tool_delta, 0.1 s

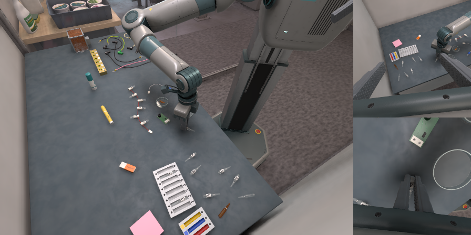R 46 635 458, 0 100 0, 42 0 91, 10. L 368 154 342, -74 64 -19, -26 -1 97, 128. Camera 652, 1 78 62, 100 -2 0

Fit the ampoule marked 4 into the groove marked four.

R500500495500500500497 L500500500500500500500
